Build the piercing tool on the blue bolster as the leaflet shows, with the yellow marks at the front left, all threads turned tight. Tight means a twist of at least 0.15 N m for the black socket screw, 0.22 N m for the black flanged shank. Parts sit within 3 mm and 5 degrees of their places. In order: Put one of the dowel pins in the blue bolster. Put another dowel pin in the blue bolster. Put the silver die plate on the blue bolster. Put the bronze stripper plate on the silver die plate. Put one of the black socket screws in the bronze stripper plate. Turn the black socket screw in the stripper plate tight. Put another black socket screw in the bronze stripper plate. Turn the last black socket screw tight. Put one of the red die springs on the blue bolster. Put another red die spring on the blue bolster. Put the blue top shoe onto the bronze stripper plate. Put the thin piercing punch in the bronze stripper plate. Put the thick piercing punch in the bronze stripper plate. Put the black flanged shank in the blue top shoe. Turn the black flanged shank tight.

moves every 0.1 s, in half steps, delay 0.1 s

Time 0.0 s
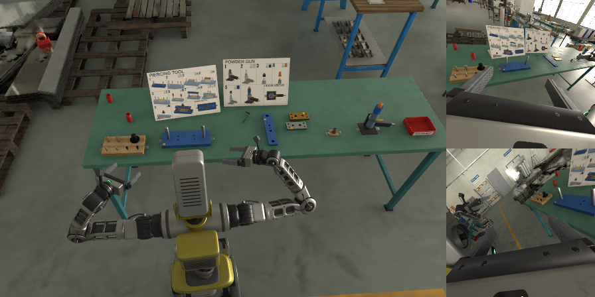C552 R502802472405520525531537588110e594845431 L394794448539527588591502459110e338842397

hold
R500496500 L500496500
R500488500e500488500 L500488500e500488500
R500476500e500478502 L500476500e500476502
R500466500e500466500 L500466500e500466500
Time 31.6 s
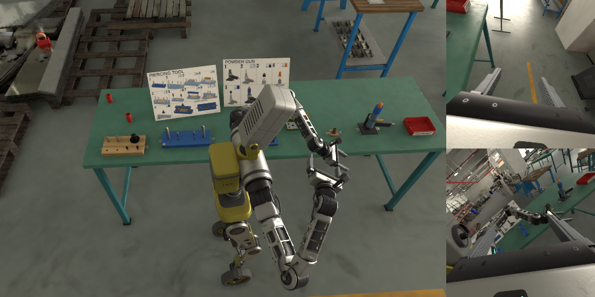C552 R596758428521520596589537473110e560801335 L658844486583554485483500402078e579795557

B509499477
B506500484
R500498502 L498498502 B503500491
hold
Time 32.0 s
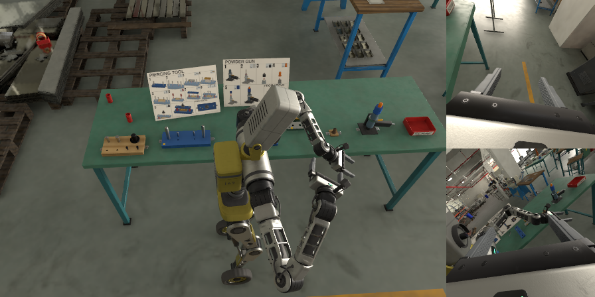C552 R597758424527520594587537467110e555801333 L663844477582554480477500403078e591795553

hold
L500500500
hold
hold
L495500508496494500500
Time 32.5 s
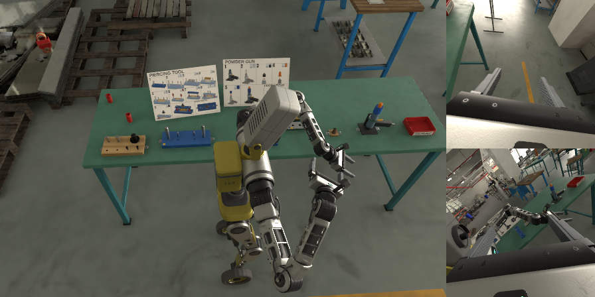C552 R597758424527520594587537467110e554800333 L663843477582554480476500403078e591795553

L491500515494488501500
L481500526488480501500
L477500536484472500500
L474502540482468502500
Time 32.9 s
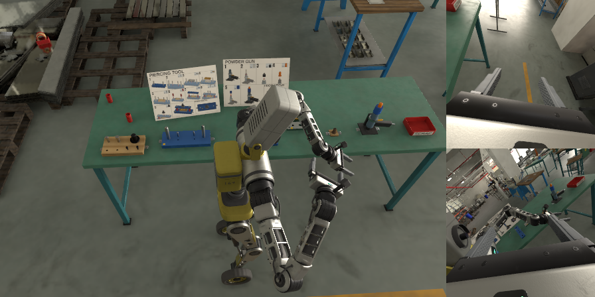C552 R597758424527520594587537467110e554800333 L661843481583553485485495401078e590797555

L474502540482466502500
L474502540484466502500
L474504542484466502500
L472504542482466502500
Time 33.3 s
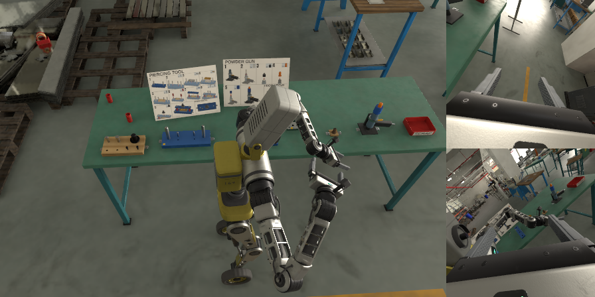C552 R597758424527520594587537467110e554800333 L655844489585553498510481402078e587801558

L472502542482466500500
L472504542482468500500
L474504542482468502500
L474504542482466502500
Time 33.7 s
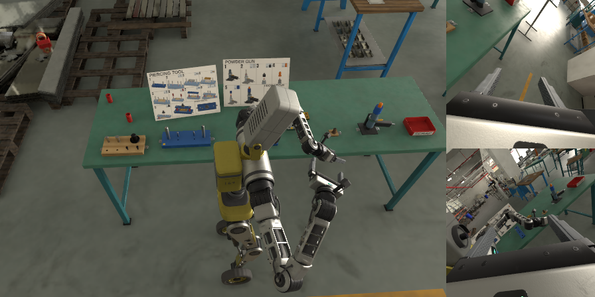C552 R597758424527520594587537467110e554800333 L649844499583555512533468411078e584804561

L474504542482466502500
L474506542484466502500
L474506542484466502500
L474506542482466502500
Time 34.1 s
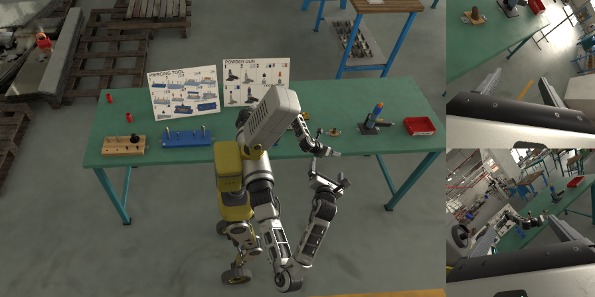C552 R597758424527520594587537467110e554800333 L643845508577559524555458428078e581807564

L474506542482468502500
L474506542482468500500e485502513
L476508542482466500500
L476508542484466502500
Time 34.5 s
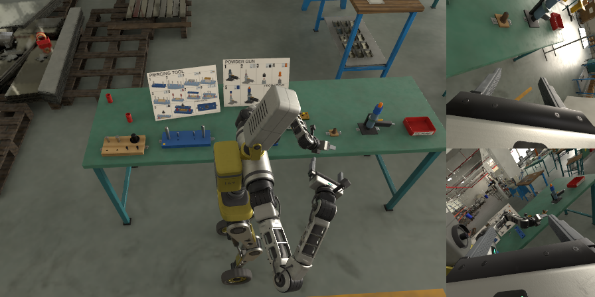C552 R597758424527520594587537467110e554800333 L637847517569564534571450450078e578809567

L476508542484466504500
L478508542482468502500
L478508542482468500500
L478510542482466502500
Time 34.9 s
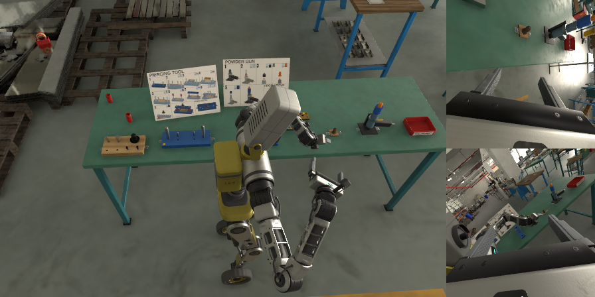C552 R597758424527520594587537467110e554800333 L632848526558570541581446477078e573810571

L478510542482466502500
L478510542482466502500
L480510540482468502500
L482510542482468502500
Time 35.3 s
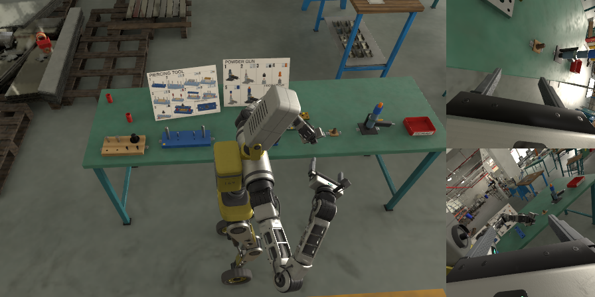C552 R597758424527520594587537467110e554800333 L627851535546577544584446505078e568811575

L482510542482466502500
L480512542482466502500
L482512541484468500500
L484512541484468500500
